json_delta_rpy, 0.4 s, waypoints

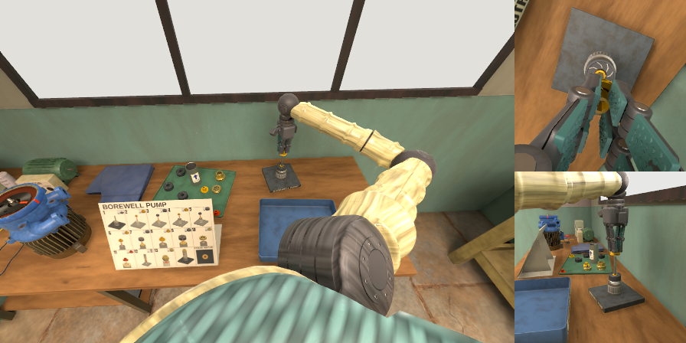R 431 -784 217, 0 0 -100, 79 -62 0, 11. Base. Head -55 45. Camera 96 -90 849, 40 -57 -72, -82 -57 -1

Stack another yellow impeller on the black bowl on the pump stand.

{"arm": {"position": {"x": -0.8, "y": -1.8, "z": -23.9}, "rotation": {"roll": 0.0, "pitch": 0.0, "yaw": -0.3}, "grip": 0.08}, "base": {"forward": -0.1, "left": 0.0, "turn_left": 0.0}, "head": {"pan": 0.9, "tilt": -0.2}}
